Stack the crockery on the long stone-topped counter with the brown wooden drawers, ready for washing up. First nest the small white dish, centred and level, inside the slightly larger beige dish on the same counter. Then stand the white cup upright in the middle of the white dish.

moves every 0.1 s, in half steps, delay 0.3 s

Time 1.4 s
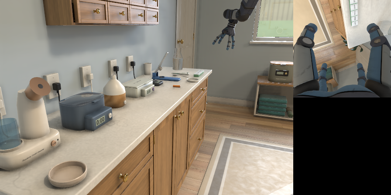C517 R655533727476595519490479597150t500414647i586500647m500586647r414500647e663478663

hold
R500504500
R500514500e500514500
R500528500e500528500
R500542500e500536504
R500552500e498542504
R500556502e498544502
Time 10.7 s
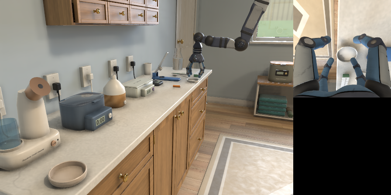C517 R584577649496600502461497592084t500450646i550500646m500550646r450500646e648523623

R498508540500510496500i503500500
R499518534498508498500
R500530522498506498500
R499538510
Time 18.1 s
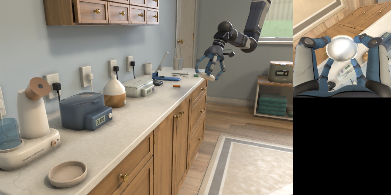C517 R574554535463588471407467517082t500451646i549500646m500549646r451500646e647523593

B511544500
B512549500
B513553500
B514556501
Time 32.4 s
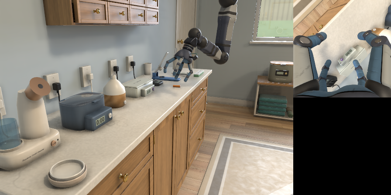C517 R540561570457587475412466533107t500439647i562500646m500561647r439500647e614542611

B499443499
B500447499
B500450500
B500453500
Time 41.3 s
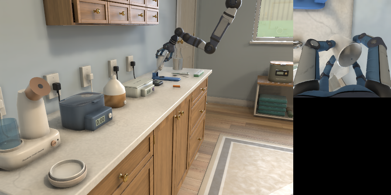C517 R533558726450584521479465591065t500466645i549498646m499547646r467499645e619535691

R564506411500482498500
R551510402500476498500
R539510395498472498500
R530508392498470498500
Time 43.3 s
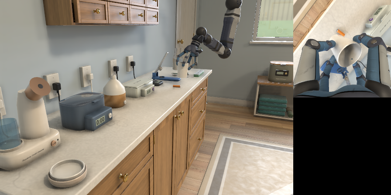C517 R562560633455587478416467543065t500466645i549498646m500547646r467500645e640542673

B500505500
Rt500505499 B500510500
Rm504485497 B500516500
B500522500
B500527500
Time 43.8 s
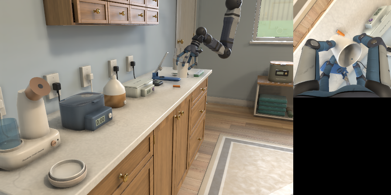C517 R562560632455587477416468543065t500467645i549499646m500548646r467500645e640542672

B500532500
B500537500
B500542500
B500546500
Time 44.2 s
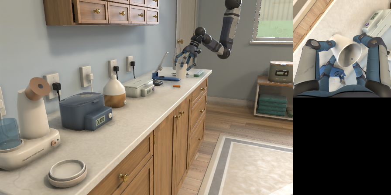C517 R558559624455586477416467543065t500467645i549499646m500548646r467500645e636542664

B500550500
B500555500
B500559499
B500562499
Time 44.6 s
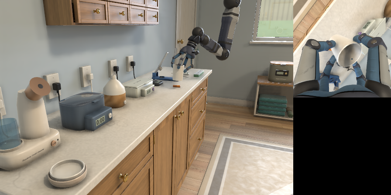C517 R550559608455586477416467543065t500467645i549499646m500548646r467500645e628542648

B499564500
B499567500
Ri484505497 B500569500
Rt500504499r510502497 B500571500
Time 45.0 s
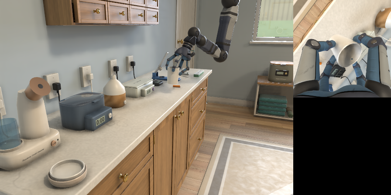C517 R539559585455586477416467543065t500467645i549499646m500548646r467500645e617542625

B500573500
B500574500
B500574500
B500574500
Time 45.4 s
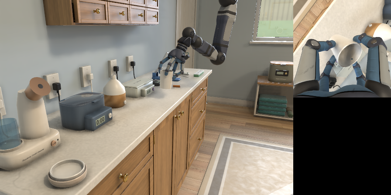C517 R526559558455586477416467543065t500467645i549499646m500548646r467500645e605542598

B500574499
Rm505484497 B500573499
B499571500
B499570500
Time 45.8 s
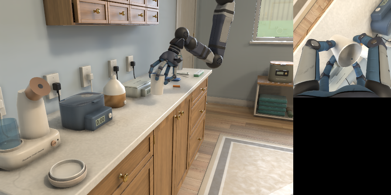C517 R513559529455586477416468543065t500466646i549499646m500548646r467500645e591542569

R502500500i484506497 B500568500
B500566500
B500563500
B500560500
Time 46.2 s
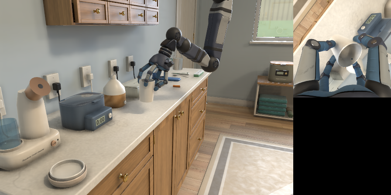C517 R499559501455586477416468543065t500466646i549499646m500547646r467500645e577542541

B500556500
B500552500
B500548500
B500543500
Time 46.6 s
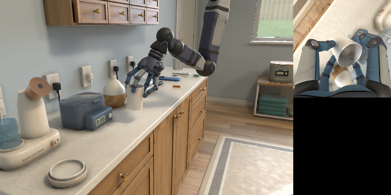C517 R487559476455586477416468543065t500466646i549499646m500547646r467500645e565542516

B500539500
Rr509502497 B500534500
B500529499
B500523499
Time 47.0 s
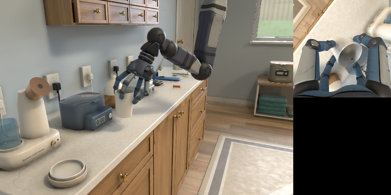C517 R478559456455586477416467543065t500466646i549499646m500547646r467500645e556542497

B500518500
B500512501
B500507500
hold
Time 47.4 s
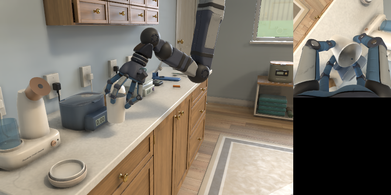C517 R472559445455586478416468543065t500466646i549499646m500547646r467500645e551542485

hold
hold
R489494469500494500500
R475490438500488502500
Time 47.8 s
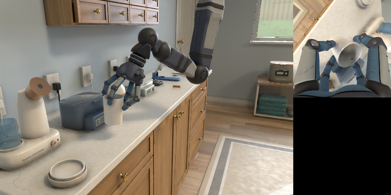C517 R471559442455586478416468543065t500466646i549499646m500547646r467500645e549542482

R463486414498484502500
R462486408498484502500
R460486404498486504500
R460490404498486504500
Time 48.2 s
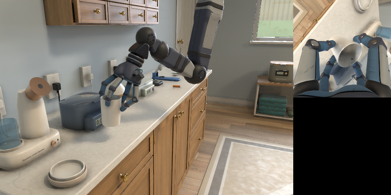C517 R468559435456586476414467539065t500466646i549499646m500547646r467500645e545541479

R460494406498486504500m505485497
R458494404496488504500
R458498406496490502500
R460502410498490502500m505484497
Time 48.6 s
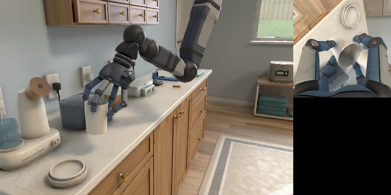C517 R460556415457585470411466530065t500466646i549499646m500547646r467500645e533536468

R468506431498492502500
R482510456
R489512469500498502500m505485497
R490508477500498502500
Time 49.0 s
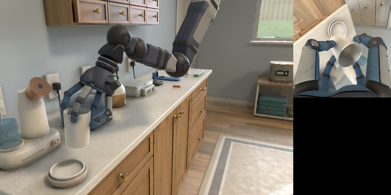C517 R451556395459584465409465523065t500466646i549499646m500548646r467500645e524528457

hold
Rt500503499m505484497
hold
hold
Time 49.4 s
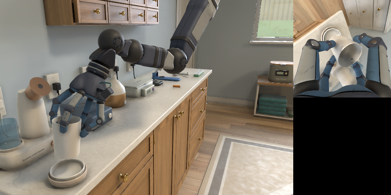C517 R448558386459584464409465521065t500466646i549499646m500548646r467500645e521525452

R496514496502500496500r508502497
R491538489509500489500
R489546489511500487500
R495540493507500493500
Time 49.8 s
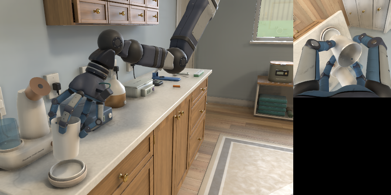C517 R447558387459584464409464521065t500466646i549499646m500547646r467500645e521525452

R500532502504500496500
R502524502
R500512498i484506497m506484497
R500504500
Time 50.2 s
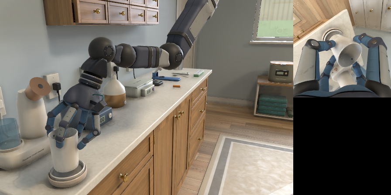C517 R446567385465589469407470519065t500466646i549499646m500547646r467500645e517520449

hold
hold
R500500500i485504498m503485498
Rt500502499i493503499m503493499r504501499
Rt500499500i500501500m501500500r500500501
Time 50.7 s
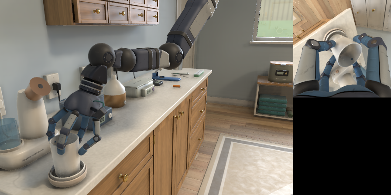C517 R446570385466589470406470519067t500466645i550499646m500548646r466500646e517520448

Ri501500500m500501500r499500500
Rt500499500
Rt500499500i500501500m500501500r499500499
Rt500498500i501500500r498500500
Rt500494500i505501500m501505500r494500500
Rt500487501i510501500m501509500r486500501
Rt500484501i511501500m500511500r483500501
Rt500485501i511501500m500511500r483501501
Rt500487500i511500500m500511500r486501500
Rt500489500i509500500m500510500r488500500
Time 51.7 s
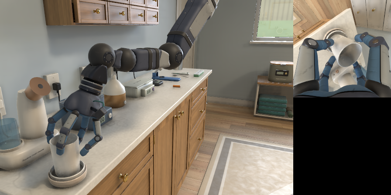C517 R446570385466589470406470519079t500458646i555499646m500554646r460499646e517520449

Ri505500500m500506500
Ri501500500m500501500r496500500
R500486500i499500500
R502462502i498500500m500498500
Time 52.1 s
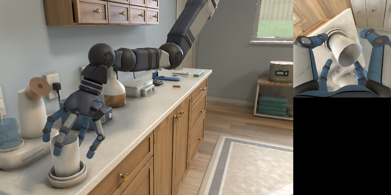C517 R446570385466589470406470519111t500440647i568500647m500567647r441500647e517520449

R508442505i497500500m500497500
R515434509498500500500i497500500m500497500
R519432516498500502500i497500500m500497500
R530432529498500504500i497500500m500497500
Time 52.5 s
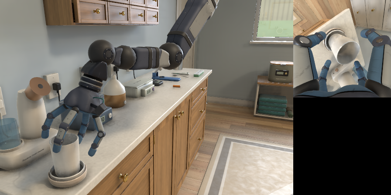C517 R446567385466589470406470519115t500437647i569500647m500568647r438500647e517520448

R543430540498500504500i497500500m500497500
R548442542498500504500i497500500
R543456538498500502500
R526476524
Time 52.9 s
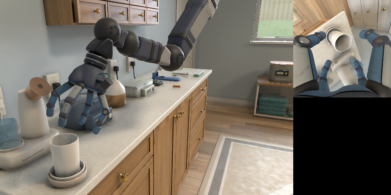C517 R450552389464588468407469519112t500437647i566500646m500565647r438500647e519523451

R507492509500500500500
hold
hold
hold
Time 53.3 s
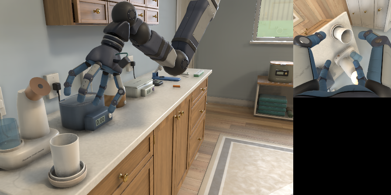C517 R459542397462586466408467520110t500437647i563500646m500563647r437500647e523527454

hold
hold
hold
hold
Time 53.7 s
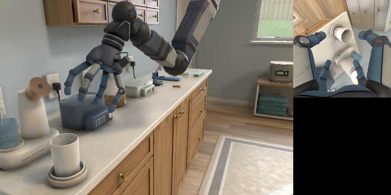C517 R459542397462586466408467520110t500437647i563500646m500563647r437500647e523527454

hold
hold
hold
hold
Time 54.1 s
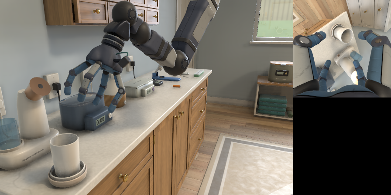C517 R459542397462586467408467520110t500437647i563500646m500563647r437500647e523527454

done
